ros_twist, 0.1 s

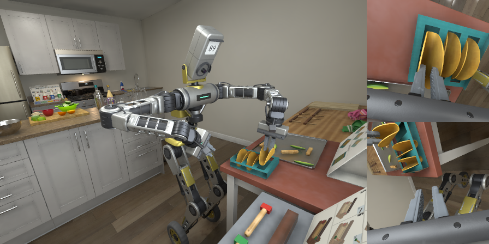R 334 -207 118, 2 74 -67, -2 -67 -74, 17. L 483 15 99, -12 -1 -99, -99 -9 12, 11. Base. Camera 785 -723 468, -74 61 -29, 65 76 -6

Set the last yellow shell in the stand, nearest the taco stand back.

right_twist: {linear: {x: 0.000, y: 0.000, z: 0.000}, angular: {x: 0.00, y: 0.00, z: 0.00}}
right_gripper: {position: 0.017}
left_twist: {linear: {x: -0.001, y: -0.012, z: 0.002}, angular: {x: 0.00, y: 0.00, z: 0.00}}
left_gripper: {position: 0.013}
cmd_vel: {linear: {x: 0.000, y: 0.000}, angular: {z: 0.00}}
